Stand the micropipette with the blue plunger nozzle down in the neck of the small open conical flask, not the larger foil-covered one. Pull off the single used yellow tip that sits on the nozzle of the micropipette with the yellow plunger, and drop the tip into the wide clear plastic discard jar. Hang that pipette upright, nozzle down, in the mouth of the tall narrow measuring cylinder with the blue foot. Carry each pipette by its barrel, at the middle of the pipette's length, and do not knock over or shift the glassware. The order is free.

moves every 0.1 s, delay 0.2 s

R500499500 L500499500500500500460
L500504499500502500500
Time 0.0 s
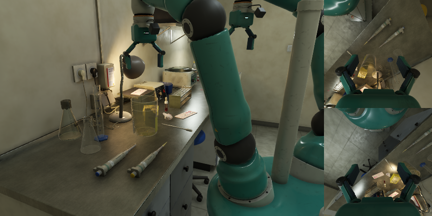C517 R576510462500600500406500465096e635488443 L491522436500600500407500464096e528490379

L501512499500505500500
L501525499499509500500
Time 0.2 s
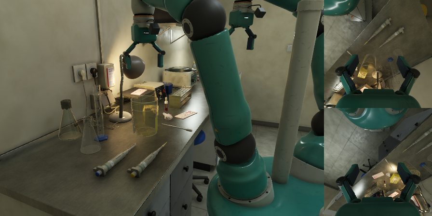C517 R576510462500600500406500465096e635488443 L491524436500600500406500467088e528490379

L502538498499514500500
L502546498499517500500
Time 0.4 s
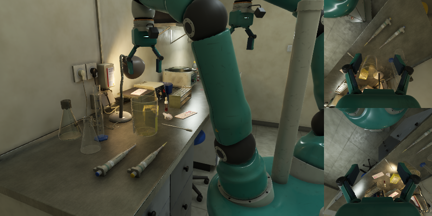C517 R576510462500600500406500465096e635488443 L492531435500600499403500474062e529490378

L502548498500518500500
L502548498500518500500
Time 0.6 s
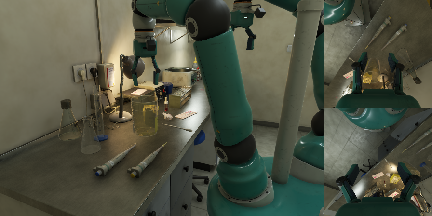C517 R576510462500600500406500465096e635488443 L492539435500600499401500484056e530490376

L502549498499518500500
L502549498499518501500
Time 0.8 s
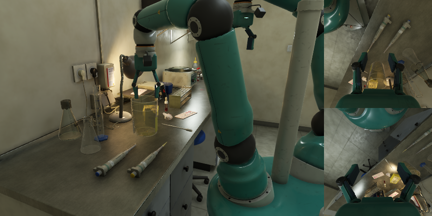C517 R576510462500600500406500465096e635488443 L492550435500600499400500498056e531490375

L502549498499518501500
L502548498499518500500
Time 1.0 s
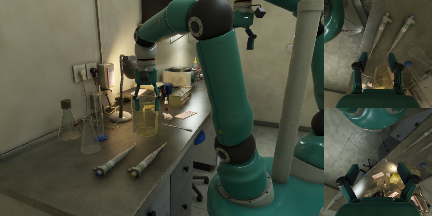C517 R576510462500600500406500465096e635488443 L493561434500600498401500511056e530490376

L502547498500518500500
L502539498500515500500
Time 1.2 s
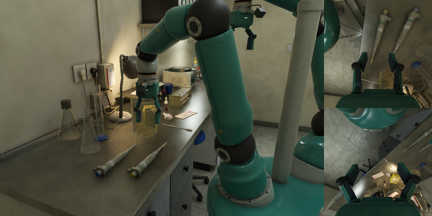C517 R576510462500600500406500465096e635488443 L493575434499600497404500528056e529490378

L502527499500510500500
L501514499500505501500
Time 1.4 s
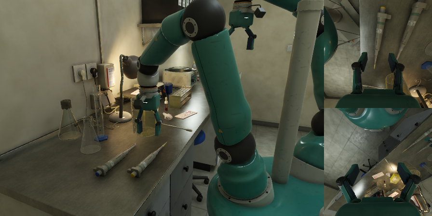C517 R576510462500600500406500465096e635488443 L493582434499600497407501536056e527490381

L501504499500502501500
L500499500
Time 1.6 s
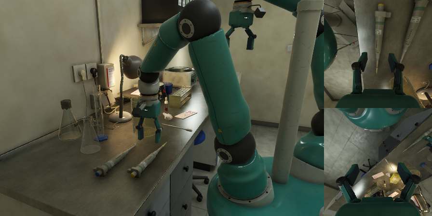C517 R576510462500600500406500465096e635488443 L494586434499600497409500541056e526490382

hold
hold
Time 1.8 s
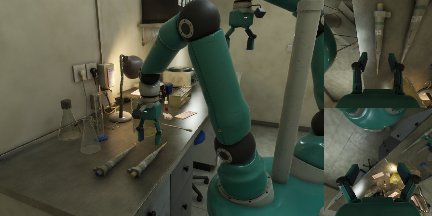C517 R576510462500600500406500465096e635488443 L494586434498600497409500541056e526490382

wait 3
L500497499
hold
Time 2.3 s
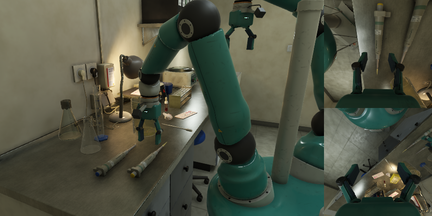C517 R576510462500600500406500465096e635488443 L494586434498600497409500541056e526490382

hold
hold
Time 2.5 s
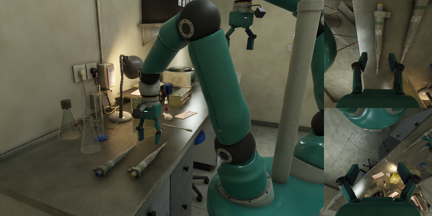C517 R576510462500600500406500465096e635488443 L494585433498600497409500541056e526490382

L500506500
L500515500
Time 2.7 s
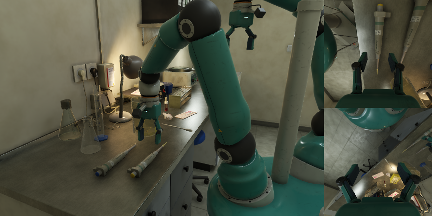C517 R576510462500600500406500465096e635488443 L494585433498600497409500541056e526490382

L499527500
L499535500500500499500
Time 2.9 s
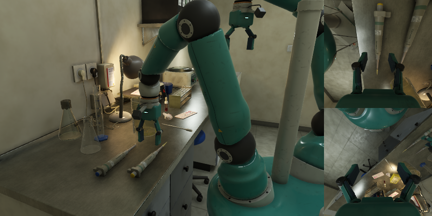C517 R576510462500600500406500465096e635488443 L494590434498600497409500541056e525491383

L500534500
R500499499 L500527500
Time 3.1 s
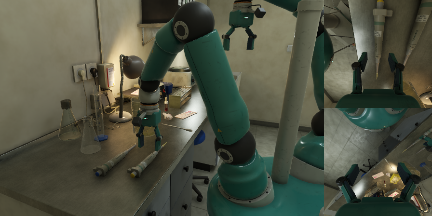C517 R576510462500600500406500465096e635488443 L493596434499600497409500541056e521492387

L500516500
L500508500
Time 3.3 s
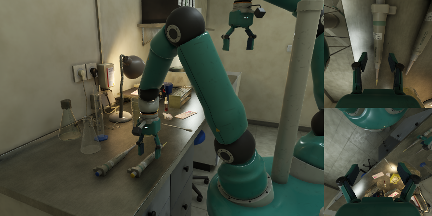C517 R576510462500600500406500465096e635488443 L493603434499600497409501541056e518494391

hold
hold
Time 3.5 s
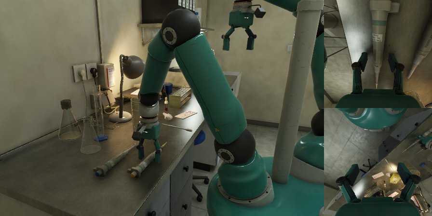C517 R576510462500600500406500465096e635488443 L493605434499600497409501541056e516494392

hold
L500499499500500500460
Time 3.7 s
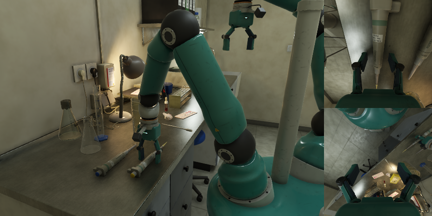C517 R576510462500600500406500465096e635488443 L493605434499600497409501541056e516494392

L500499499500500500460
L500499500500500500460
hold
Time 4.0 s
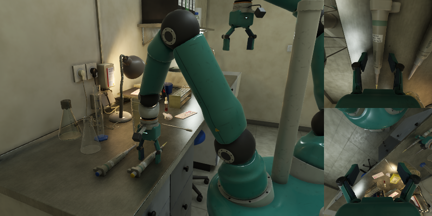C517 R576510462500600500406500465096e635488443 L493605434499600497409501541056e516494392

L500499500500500500460
L500499499500500500463
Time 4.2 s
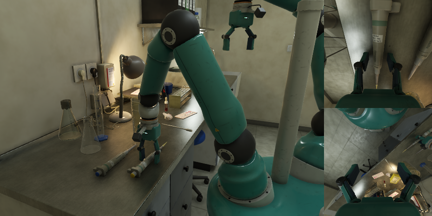C517 R576510462500600500406500465096e635488443 L493605434499600497409501541037e516494392

hold
hold
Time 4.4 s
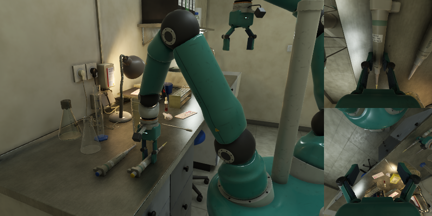C517 R576510462500600500406500465096e635488443 L493605434499600497409501541023e516494392

hold
hold
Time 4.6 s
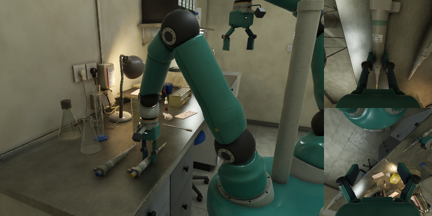C517 R576510462500600500406500465096e635488443 L493605434499600497409501541022e516494392

R499502505498502501460 L501491500
R497507511495504502460 L501482501500500501500
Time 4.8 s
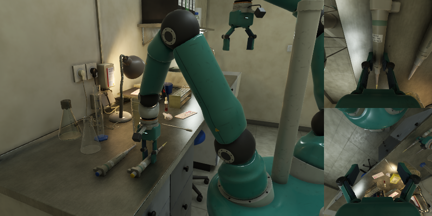C517 R576510462500600500406500465096e635488443 L493605434499600496409501541022e516494392

R493513519492506503460 L501469504499501503500
R490517526489508505500 L503460508498502506500
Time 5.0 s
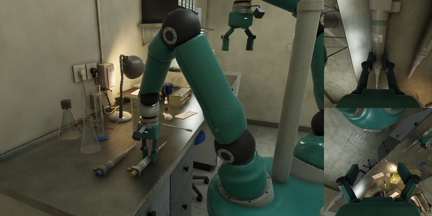C517 R575512465498600495405496468092e635488444 L494600434498600497409500541022e518493390

R487519528487510505460 L505458513497504510500
R485519526487510505460 L507462518496505513500
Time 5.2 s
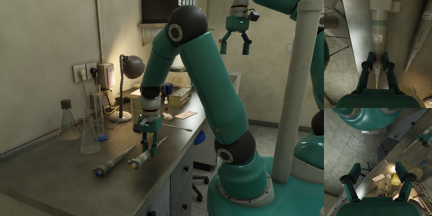C517 R573516470495599488404492473075e634489449 L494593435494600496410496542022e522491387

R483518524487510506471 L507465520496506515500
R482517523487511506500 L506466520496506515500
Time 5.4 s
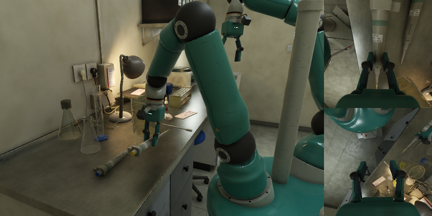C517 R569521477489597477402485484052e632492454 L496583440481598492413487547022e525490385

R482516522487511506500 L507466520496506515500
R481516520487510506500 L508467520496506515500
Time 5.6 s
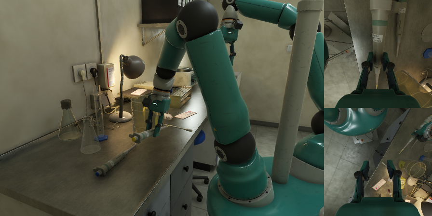C517 R566524481484594470402481492035e630494459 L497578444472596491416480551022e526490385

R480515519487510506500 L508467521496506516500
R478515518487510506500 L507467521496506516500
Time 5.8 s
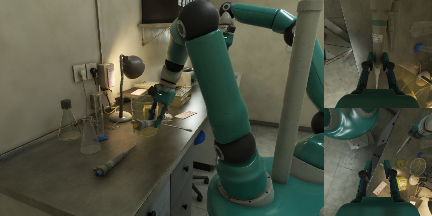C517 R562528486477590462403476501032e628497464 L499571448461592490421473555022e526490387

R478514517486510505500 L507466520495506515500
R477513516486510505500 L507466520495506515500
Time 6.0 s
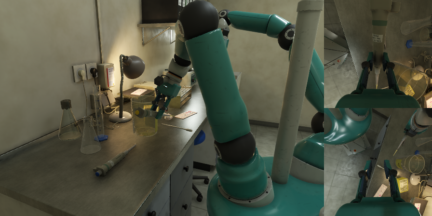C517 R556532491469583454405472514032e625501468 L501562454447584489429464561022e527490391

R477513516487511506500 L508467520496506515500
R477513515487511506500 L508467520496506515500
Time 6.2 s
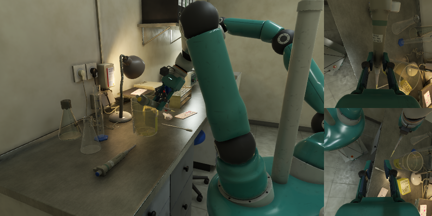C517 R551535494462577448407471524032e622505473 L502554458438577489437458565022e528489395

R477512514487510506500 L508466520496506516500
R475512513487510506500 L508466520496506516500
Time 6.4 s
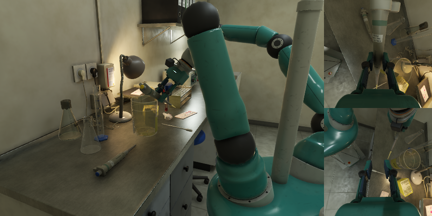C517 R547538497456571445410470532032e620509477 L504549462431572489442455568022e530489399

R474512513487511506500 L508466520496506516500
R475511512487511505500 L508466520496505515500
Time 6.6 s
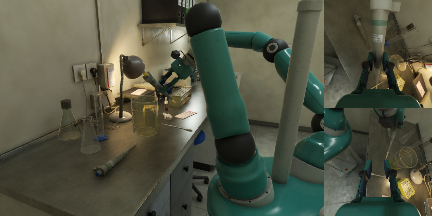C517 R541541500449563442414470542032e618514480 L505542466423563491451450572022e533489404

R475510511487510505500 L508466519496505515500
R476510511488510506500 L507469518496506515500
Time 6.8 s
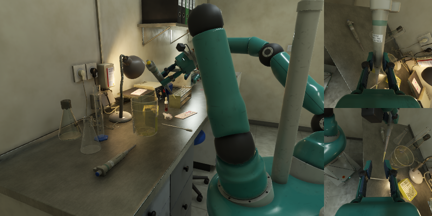C517 R534544503441553440420472554032e616518483 L508533472414551493462447576022e535489408

R481508508491508505500 L505476514497505511500
R488504504494505503500 L504484508498503507500
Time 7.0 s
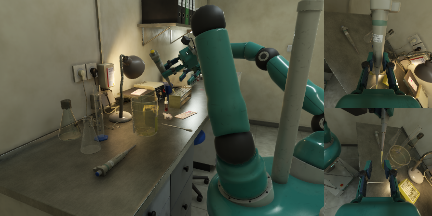C517 R530546505436547440424474560032e614522486 L509528475410543494469446578022e538490411

R494500501 L502491503499501504500
R499499500499501500500
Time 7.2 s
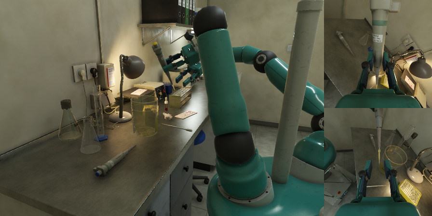C517 R527547507432542440428475564032e614524487 L510524477407538496475446580022e539490413

hold
hold
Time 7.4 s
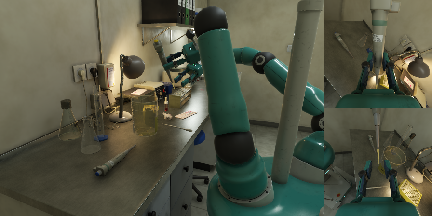C517 R527548507432542440428476565032e613524487 L510524478407537496475446580022e539490413

hold
hold
R500498499
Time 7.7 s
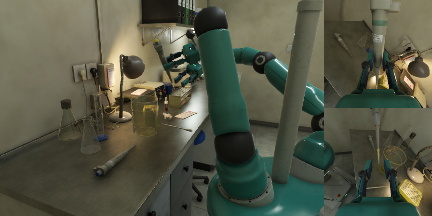C517 R527548507432542440428476565032e613524487 L510524477407537496475446580022e539490413

R500497499
hold
hold
